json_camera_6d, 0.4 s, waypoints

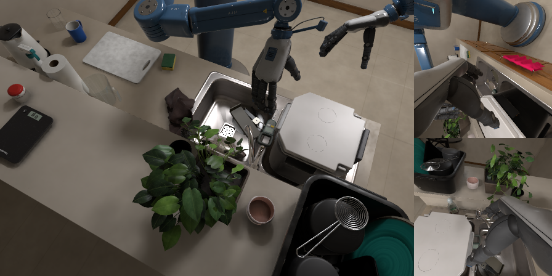R 272 -160 886, 42 51 75, -65 75 -14, 136, tips 21 -16 175, 30 149 177, 6 149 178, -18 150 173, -39 147 146. L 568 -331 1033, -27 87 42, 76 46 -46, 136, tips 21 16 175, 30 -148 177, 5 -149 178, -18 -149 172, -39 -144 148. Camera 1242, -2 -42 -91
{"right": {"position": [0.272, -0.160, 0.886], "rotation": [0.635, 0.424, -0.645, -0.646, 0.750, -0.143], "gripper": 0.136, "thumb": [0.021, -0.016, 0.175], "index": [0.030, 0.149, 0.177], "middle": [0.006, 0.149, 0.178], "ring": [-0.018, 0.150, 0.173], "little": [-0.039, 0.147, 0.146]}, "left": {"position": [0.568, -0.331, 1.033], "rotation": [0.592, -0.195, 0.782, 0.761, 0.456, -0.462], "gripper": 0.136, "thumb": [0.021, 0.016, 0.175], "index": [0.030, -0.148, 0.177], "middle": [0.005, -0.149, 0.178], "ring": [-0.018, -0.149, 0.172], "little": [-0.039, -0.144, 0.148]}}

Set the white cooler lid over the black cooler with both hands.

{"done": true}
